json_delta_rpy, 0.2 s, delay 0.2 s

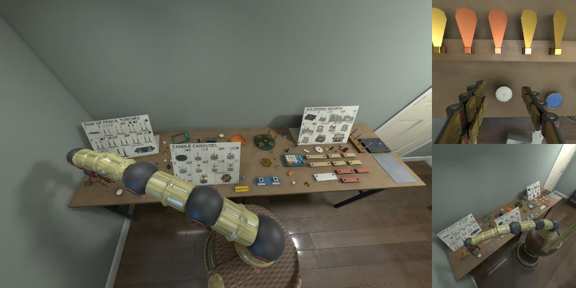R 602 617 101, -1 -1 -100, -27 -96 1, 56. Base. Camera 50 175 936, 57 -23 -79, -36 -93 1

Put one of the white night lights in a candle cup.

{"arm": {"position": {"x": -0.5, "y": -0.1, "z": -3.9}, "rotation": {"roll": 0.2, "pitch": 0.3, "yaw": 0.4}}}
